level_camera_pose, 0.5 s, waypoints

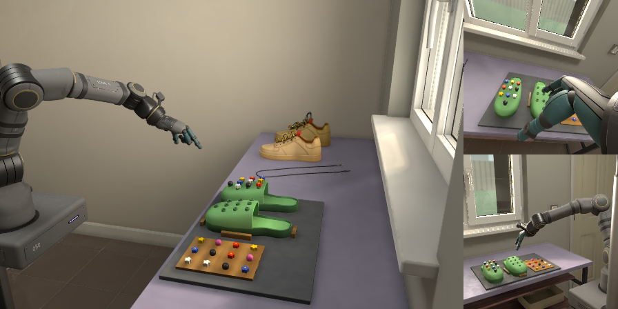R -139 376 1178, 32 86 39, 80 -3 -60, 60, tips 13 -10 103, 13 87 104, 5 36 63. Base. Camera 617, 0 33 94, 100 1 0
R465594544532586539580497440060t500500500i500500500m500500500 B500500500

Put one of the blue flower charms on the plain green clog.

R478596510536579550581500442060i501502500m500500501
